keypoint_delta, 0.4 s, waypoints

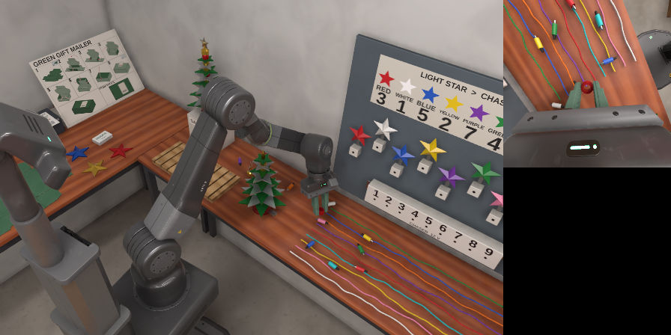R 217 1018 901, 11 97 -24, -90 0 -44, 22. Base. Camera 1112, 0 68 73, 100 0 0

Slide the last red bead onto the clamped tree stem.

R412389539490500500535500512 B500500500
